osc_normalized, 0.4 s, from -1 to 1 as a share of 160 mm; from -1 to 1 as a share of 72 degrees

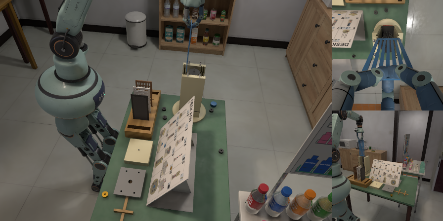R 517 93 523, 1 0 -100, 48 88 0, 0, tips 0 -6 145, 5 3 145, -9 5 146. Base. Camera 542 -928 1041, -8 69 -72, 99 14 3

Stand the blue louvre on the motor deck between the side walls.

[0.008, -0.016, -0.046, 0.000, 0.000, -0.021, 0.47, 0.000, 0.000, 0.000, 0.000, 0.000, 0.000, 0.000, 0.000, 0.000, 0.000, 0.000, 0.000]
